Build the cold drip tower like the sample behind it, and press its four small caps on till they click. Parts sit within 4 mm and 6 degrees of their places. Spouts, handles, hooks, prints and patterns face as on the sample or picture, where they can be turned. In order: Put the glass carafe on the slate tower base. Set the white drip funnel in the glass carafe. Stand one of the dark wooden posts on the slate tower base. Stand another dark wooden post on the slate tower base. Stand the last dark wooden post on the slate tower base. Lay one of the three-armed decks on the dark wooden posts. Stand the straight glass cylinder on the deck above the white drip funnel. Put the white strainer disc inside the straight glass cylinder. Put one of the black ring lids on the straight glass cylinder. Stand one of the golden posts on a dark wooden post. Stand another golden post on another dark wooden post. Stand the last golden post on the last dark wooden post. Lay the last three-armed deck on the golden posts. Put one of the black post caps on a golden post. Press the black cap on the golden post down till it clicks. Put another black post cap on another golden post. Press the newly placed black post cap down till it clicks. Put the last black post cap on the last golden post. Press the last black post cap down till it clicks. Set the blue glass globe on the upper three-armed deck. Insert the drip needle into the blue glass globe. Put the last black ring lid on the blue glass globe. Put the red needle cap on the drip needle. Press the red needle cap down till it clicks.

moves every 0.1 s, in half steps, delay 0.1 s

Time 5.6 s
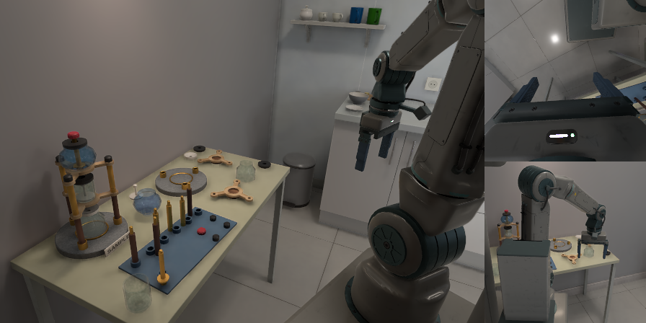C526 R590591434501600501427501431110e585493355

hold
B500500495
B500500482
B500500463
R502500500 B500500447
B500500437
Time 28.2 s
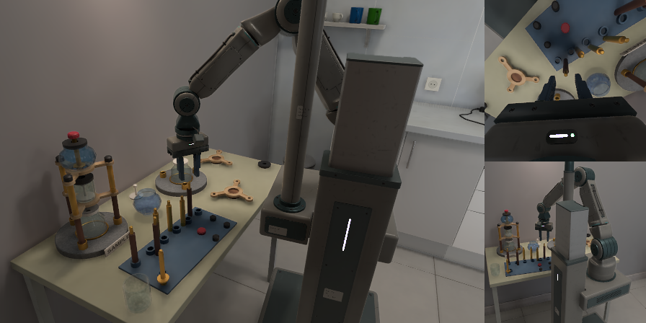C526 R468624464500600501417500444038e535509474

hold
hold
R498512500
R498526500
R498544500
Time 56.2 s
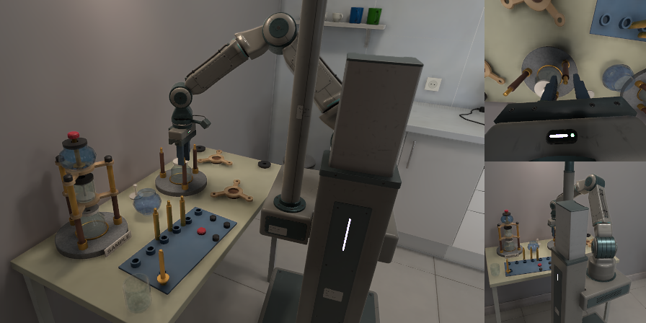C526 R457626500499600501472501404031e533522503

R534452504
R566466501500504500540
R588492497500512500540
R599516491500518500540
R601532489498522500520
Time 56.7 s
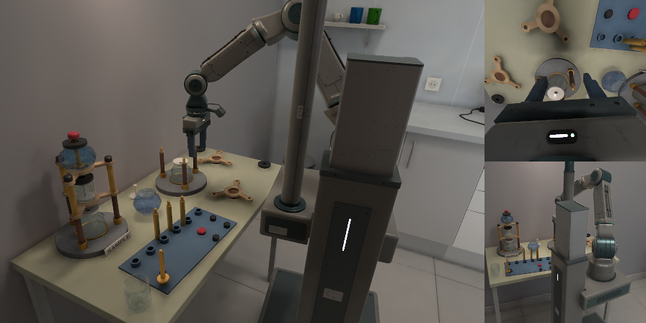C526 R474621500499600501464501407075e546510499

R597540489500522500500
R591550491500522498500
R585560492500522498500
R572574500500522500500
R556582503500522500500
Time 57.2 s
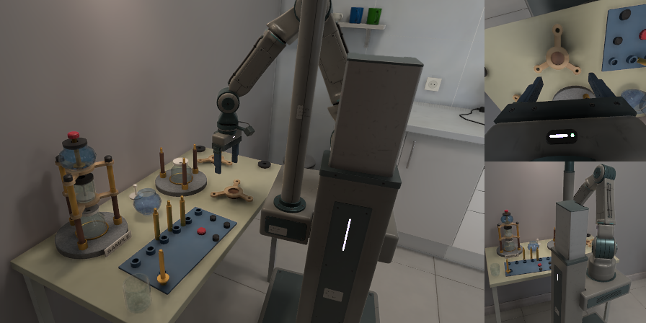C526 R498635498499600501446500416091e551506496

R532578508500518500500
R511566511500512500500
R502544508
R498526504
R498510502
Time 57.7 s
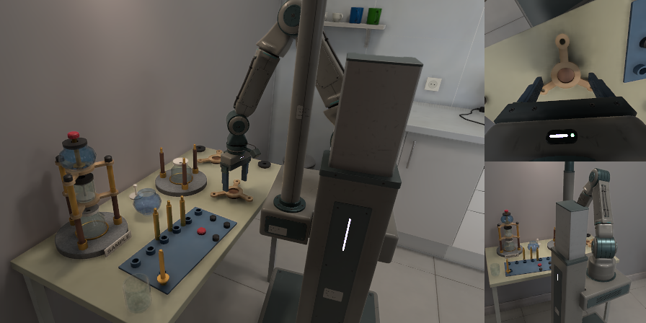C526 R502651500499600500438500422091e542513499

hold
hold
hold
hold
R500508500
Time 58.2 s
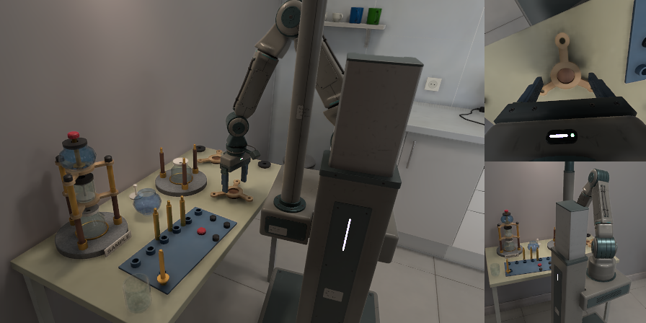C526 R502651500499600501438500421091e541513499

R500516500
R500522500
R500524500
R500522500
R498514500
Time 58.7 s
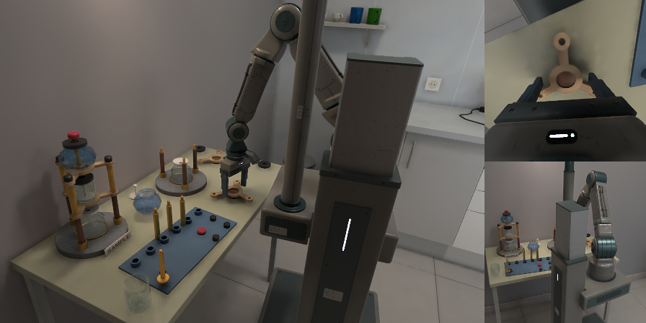C526 R502657500499600500438500421091e536517500

R500506498
hold
hold
R500500500500500500468
hold
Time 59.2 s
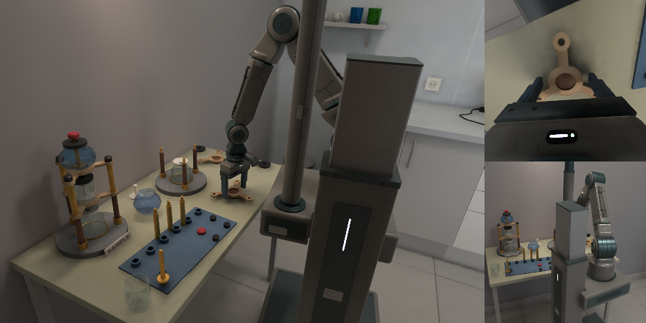C526 R502657499499600501438500421081e536517499

hold
hold
hold
hold
R500486504
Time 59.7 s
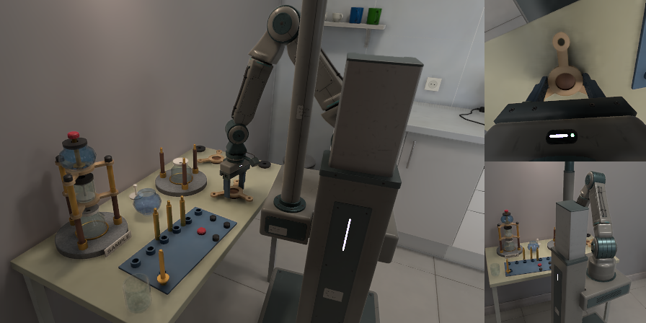C526 R502657499499600501438500421068e535517499

R496470508500502500500
R481450521500506500500
R462436534500512500500
R446428539498520500500
R434426539498526500500
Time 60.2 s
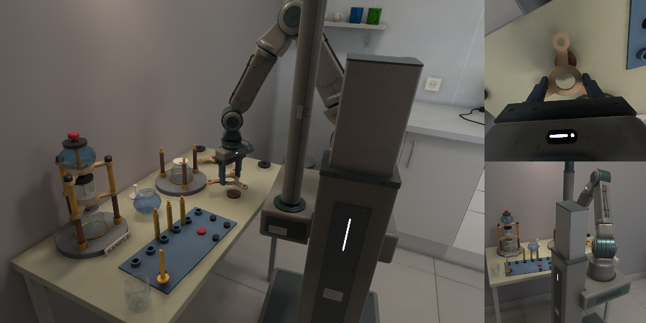C526 R494644506499600500431500427068e544512501

R424428532500528500500
R419432526500528500500
R413436520500528500500
R409442517500528500500e472518501
R405450515500528500500
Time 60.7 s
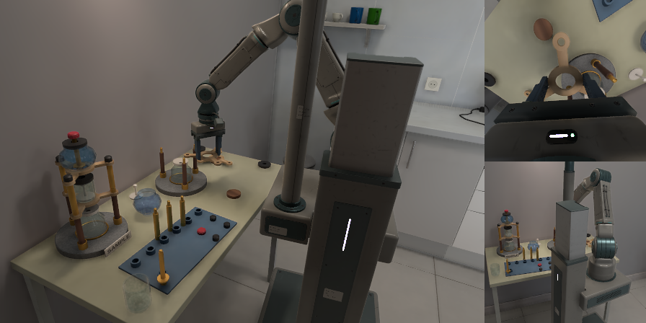C526 R472626513500600500415500448068e541514501

R403458513500528500500
R413478510500524500500
R429498508500516502500
R458512508500508502500
R482514505
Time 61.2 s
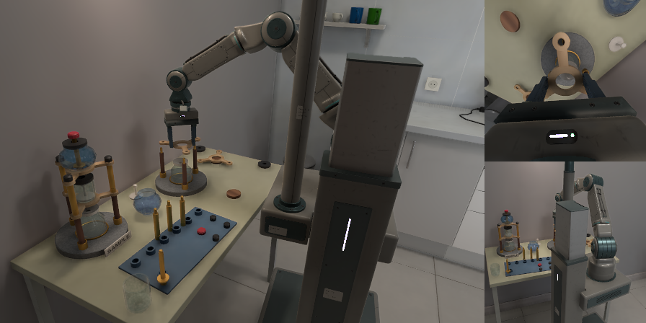C526 R452621516500600500407500464068e530523501

R496510502
hold
hold
hold
hold
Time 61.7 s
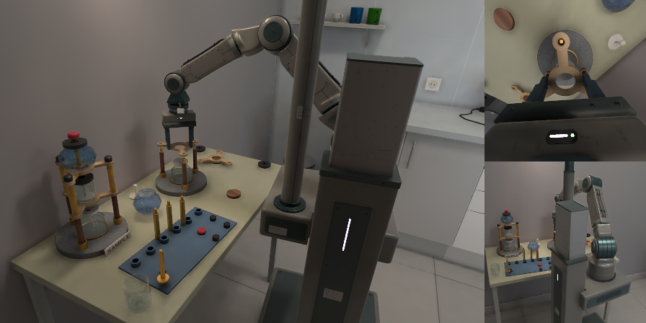C526 R451623516499600500407499464068e529524502

R500500500
R500504500
R500508500
R502510500
R502510500
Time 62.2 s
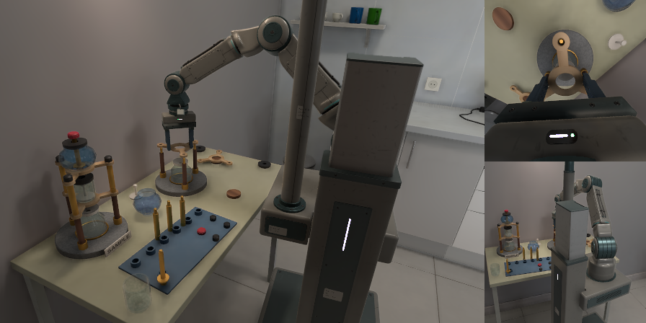C526 R451624516500600500407500464068e528525502

R500510500
R500512500
R500512498
R502510498
R502510500
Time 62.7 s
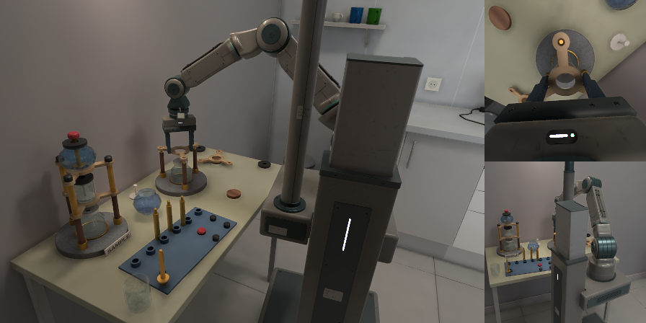C526 R451627516499600500407499464068e527526502

R500512500
R500512500
R500510500
hold
R500502500
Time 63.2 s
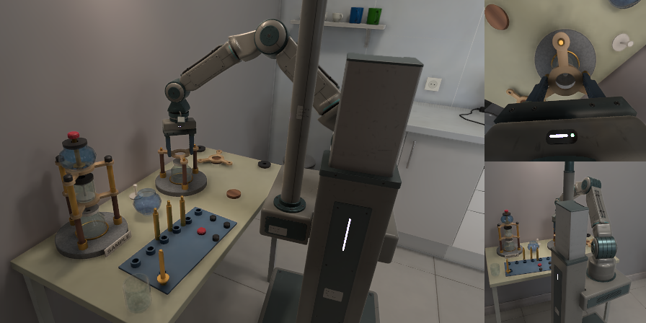C526 R451630516500600500407500464068e526527503

hold
hold
R500500500500500500515
hold
hold
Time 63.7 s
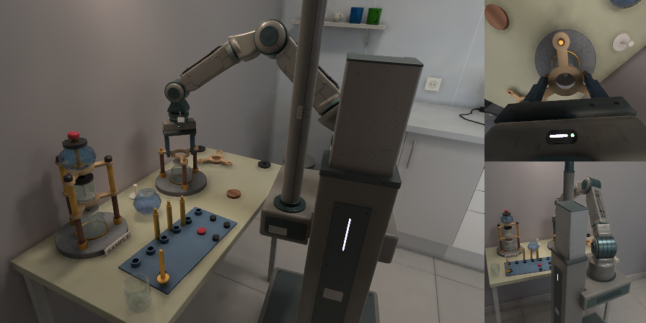C526 R451630516500600500407500464083e526527503

hold
hold
hold
R502484498
R500470492
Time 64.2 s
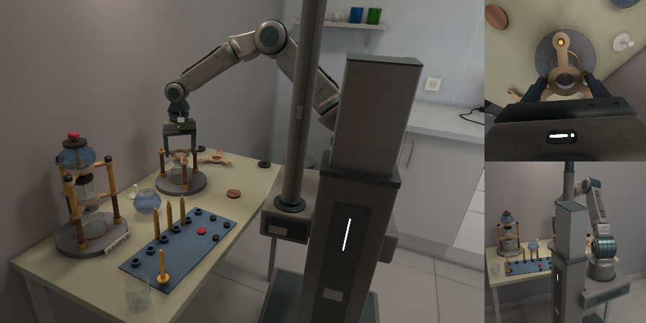C526 R451629516500600500407500464083e527526502

R502460468500496500500
R503460446500492500500
R502474458e514488503
Re514510537
Re513522551
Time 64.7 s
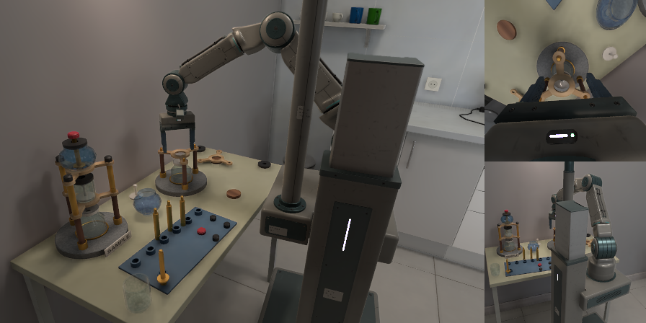C526 R452622508500600500408500461083e530523502

R500498500e513526551
Re513528553
Re511532553
Re509536551
R502500500e509542551
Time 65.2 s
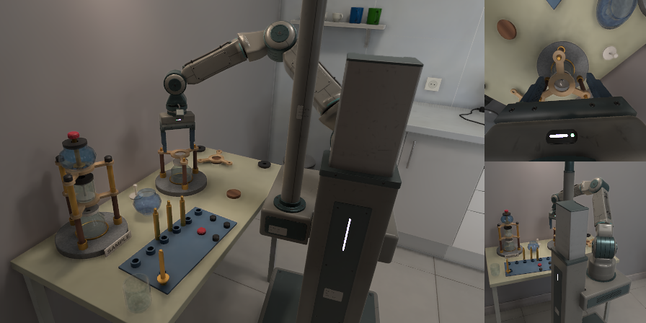C526 R451622508500600500408500461083e534531516

Re509546551
Re506550548
R500500498500498500496e504552544
R502496464500490500500e495532522
R504490418500480500500e484504491
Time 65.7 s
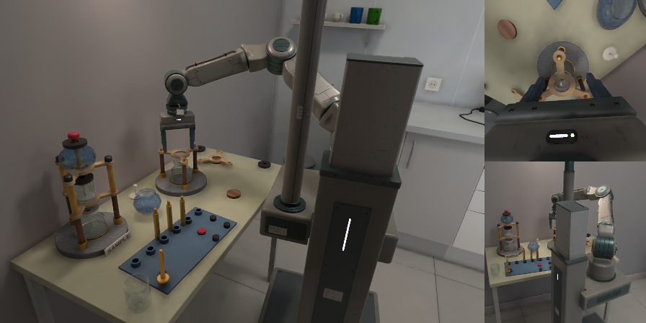C526 R452621506500600500409499459083e535543527

R504488388502474500500e475488471
R504494384502472500500e470490464
R506500386500472500500e466494462
R506502386500472500500e464498462
R504506388500472500500e460502458
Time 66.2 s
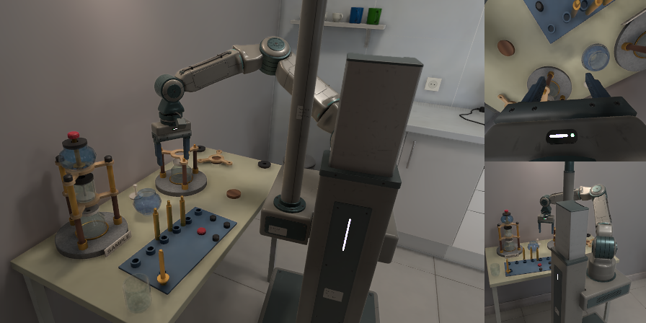C526 R453620475499600501422500437079e527541518

R504508388498472500500e456506454
R504510386498472500500e456508452
R504510386500472500500e453512445
R504512386500474500500e453514441
R504512388500474500500e455516438
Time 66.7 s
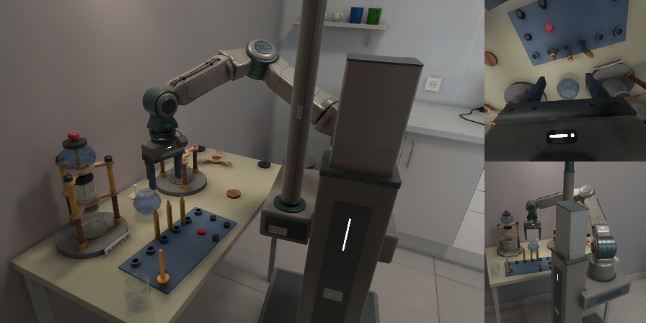C526 R453623445499600501441500419079e515543504

R504514388500472500500e455520434
R502516388500472500500e456522430
R500516388498472500500e458524426
R500516388498472500500e462528422
R500518388500472500500e466530416
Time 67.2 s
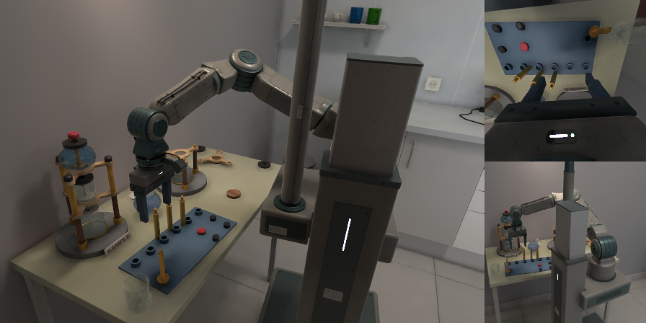C526 R453627414500600500464500407079e503549484

R500520388500474502500e469532412
R500522390500474502500e473534410
R498524392500472500500e479538407
R497524402500476500500e484540413
R496526418498482502500
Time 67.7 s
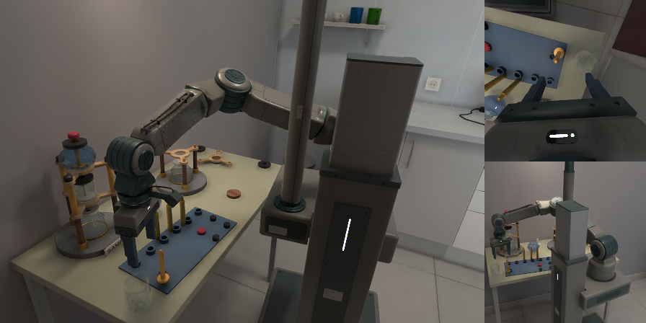C526 R453633385500600501488501401079e496559460

R497522444498490502500
R500518470500496500500
R501510488
R500504498
hold
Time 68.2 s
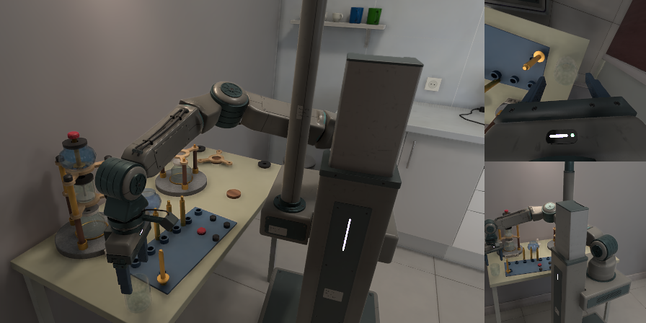C526 R452637377500600501492501400079e495563452

hold
hold
R500510498
R500524498
R500538498e494528502
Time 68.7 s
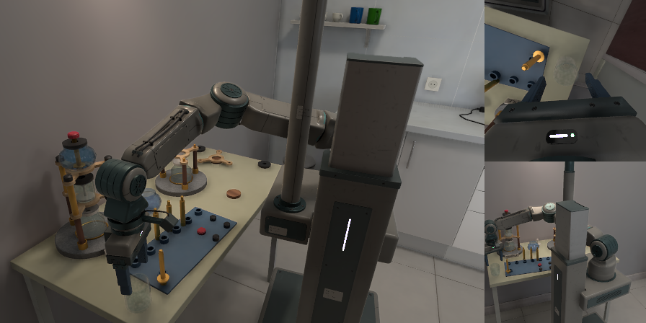C526 R452640377499600500492500400079e495564452

R500542500e492534502
R500536500e494526500
R500522500
hold
hold
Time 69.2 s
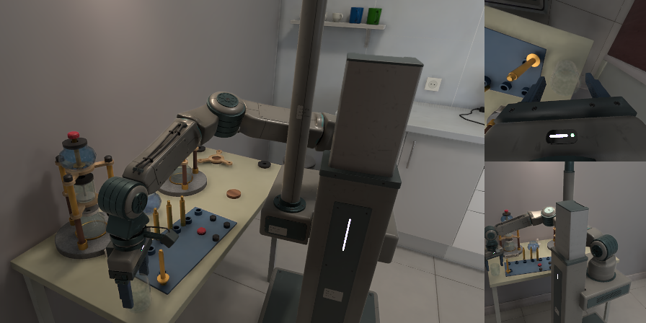C526 R452647377500600500492500400079e494570452

R500500500500500500466
R500500500
hold
hold
hold
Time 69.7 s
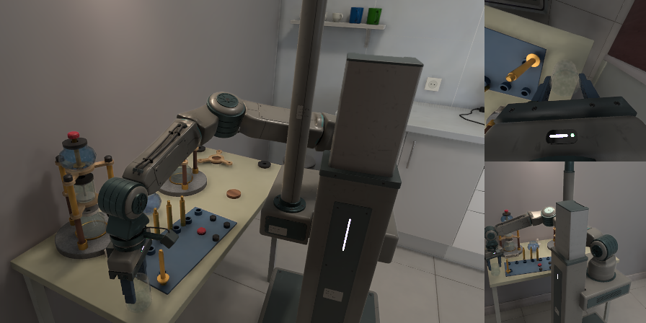C526 R452647377500600500492500400054e494570452

hold
R500484502
R497466510
R494448532
R489438554
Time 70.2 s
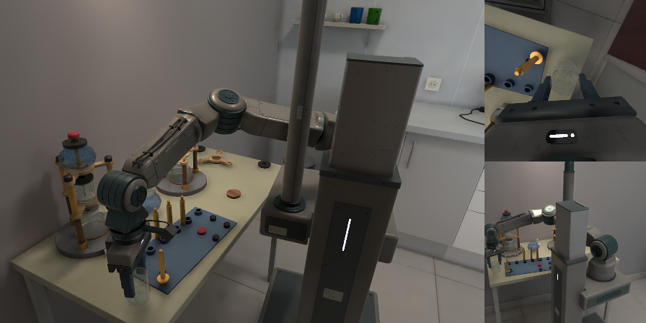C526 R451641380499600500492500400054e495566455

R484432573e509462565
R482434585e510466573
R481442593e514468575
R481446595e518468573
R481452599e520472571
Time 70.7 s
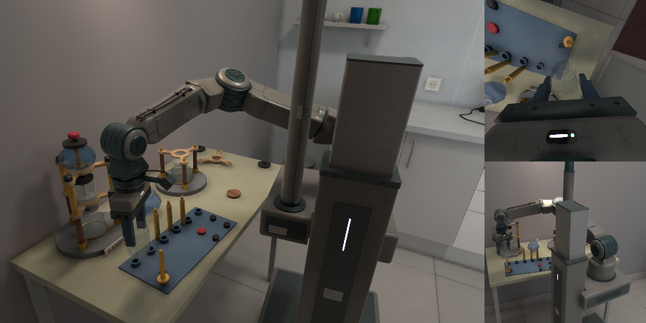C526 R447625403499600500492500400054e498556473

R483456601e522474569
R483460601e525478567
R485464603e527482567
R485468605e529484566
R487472605500500500500e531486564
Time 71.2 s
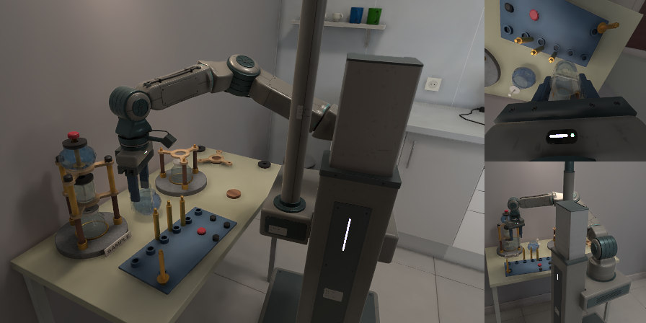C526 R442614430500600500492500400054e505550492

R489476606e533490562
R490478608e533492558
R494480610e533492556
R496482610e535494556
R498486610e535498554
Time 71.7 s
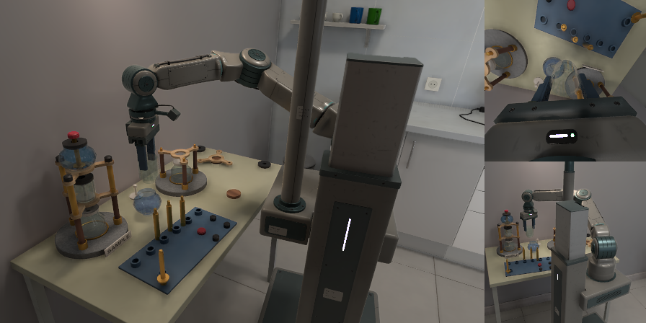C526 R440609460500600500492500400054e514548508

R500492610e535500550
R504494610e537502550
R510496611e537504550
R514500609e540504548
R518504609e542506546
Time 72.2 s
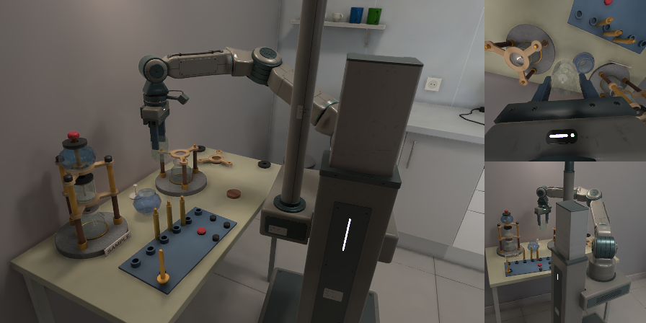C526 R442608489500600500492500400054e524549521

R524508607e544508546
R529512604e546508544
R531518588e542508540
R531520568e536508534
R522518543
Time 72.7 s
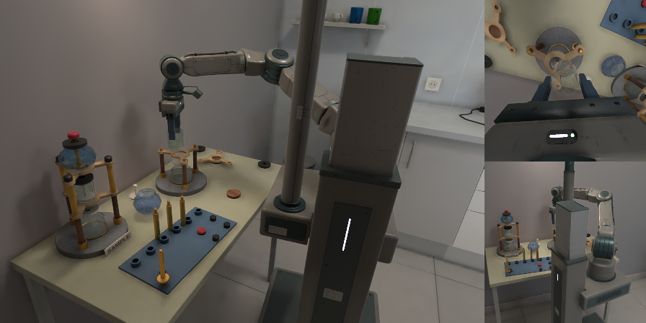C526 R450611514500600500492500400054e536551533

R511514523
R504508506
hold
hold
hold
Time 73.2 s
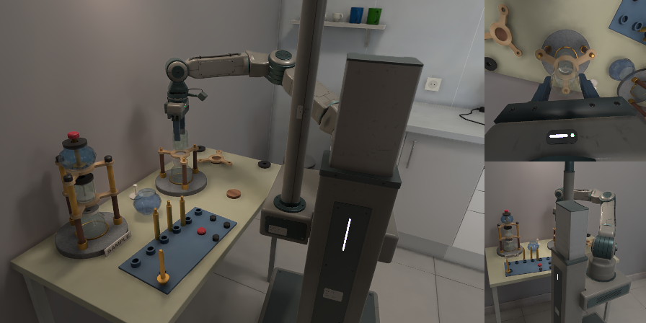C526 R451613517500600501492501400054e537552534

hold
R500500500
R500504498
R500506498
R500508498
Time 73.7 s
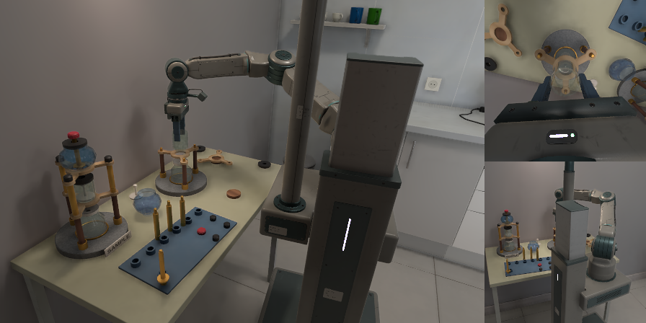C526 R451614517500600501492501400054e537552534

R500510500
R500512500
R500512500
R500512500
R500510500
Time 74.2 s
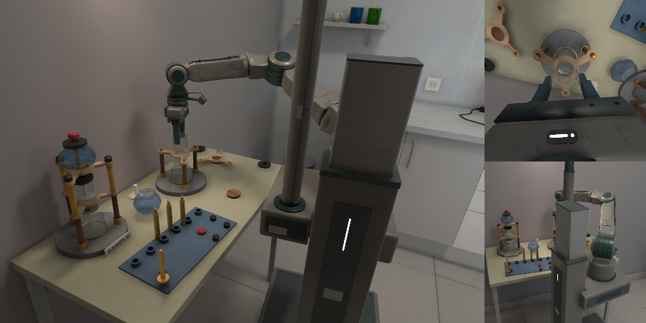C526 R451617517500600501492501400054e537553535

R500510498
R500508498
R500504500
hold
hold
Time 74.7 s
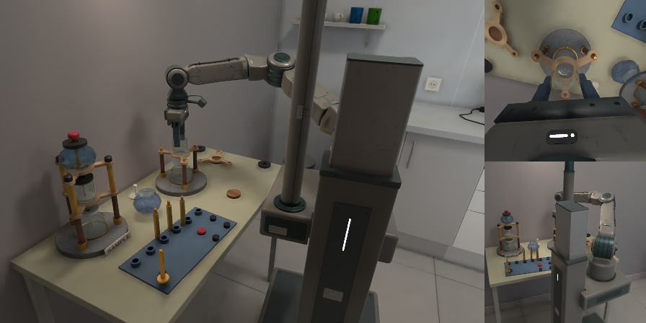C526 R451619517500600501492501400054e537554535

R502500500500500500515
hold
R500500500
hold
hold
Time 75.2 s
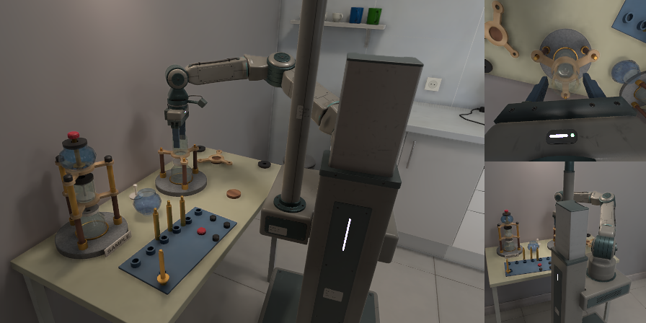C526 R451619517500600501492501400069e537554535

hold
R500488500
R500474500
R500460500e502490496
R494456498
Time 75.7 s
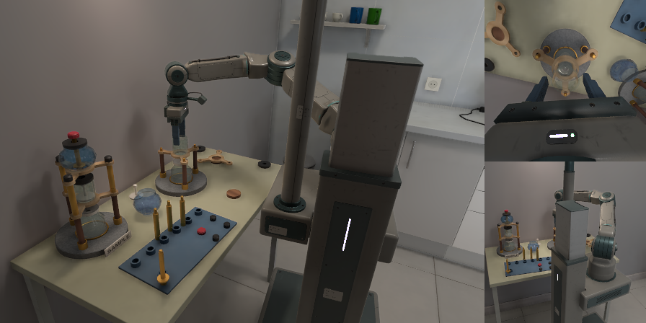C526 R451614517500600501492501400069e537552534

R474454491500502500500
R451458479500504500467
R434488461500506500500
R427522444500508500500e427530448
R431548436500510500500
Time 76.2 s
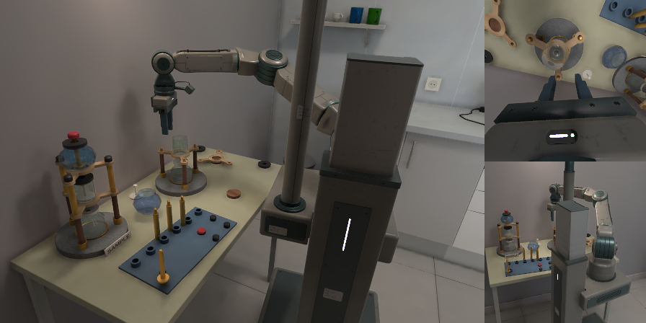C526 R437609509500600500488500401036e524553524

R441560437500510500500
R447570441500508502500
R449578447500508502500
R452584457500510502500e452558459
R456584466500510502500
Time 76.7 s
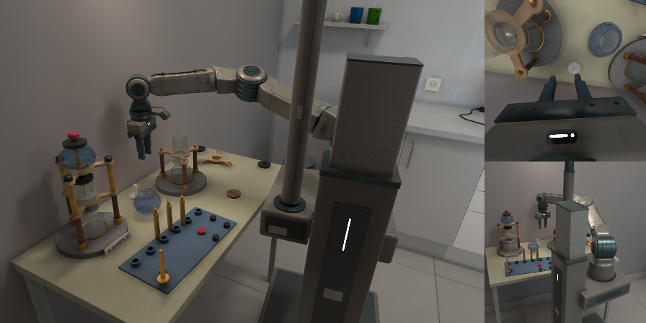C526 R423628495500600500480500402036e509565511

R463578476500508502500
R473564487502506500500
R484542495
R492524500
R498510500
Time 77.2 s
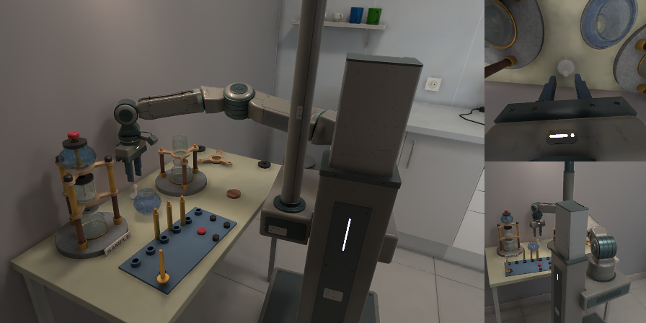C526 R416643491500600501475501403036e503575504

hold
hold
hold
hold
R500508500
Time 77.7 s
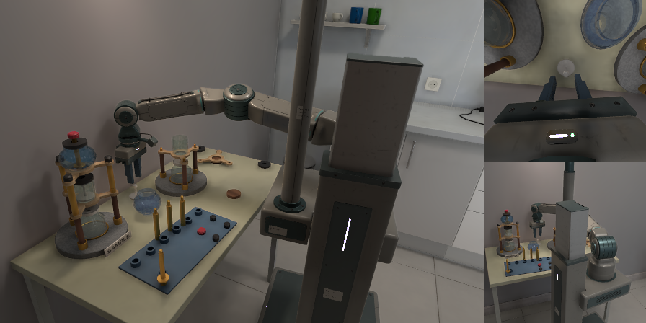C526 R416644491500600501475501403036e503575504

R500518500
R500530498
R500532498
R500526498
R500516500
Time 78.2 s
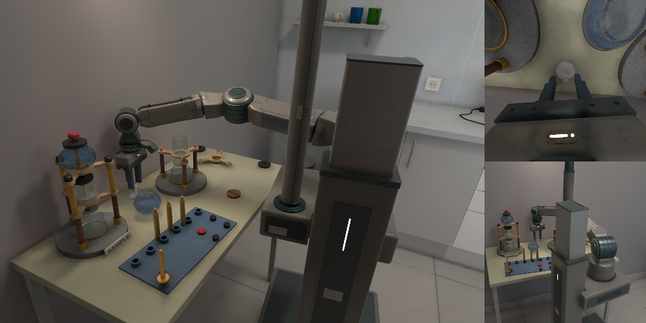C526 R416650491500600501475501403036e502579503

R500508500
Re504508506
hold
R502498502500500500471
hold
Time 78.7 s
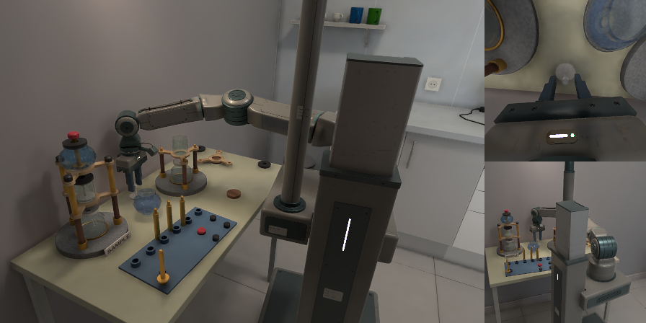C526 R416651491500600501475501403029e502580504

hold
hold
hold
hold
R502486500
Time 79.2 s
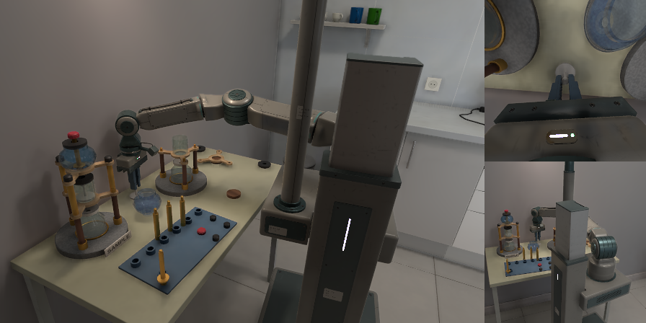C526 R416651491500600501475501403012e502579504

R506470502
R516446505
R528426509e526454533
R537410512e536448542
R541404516
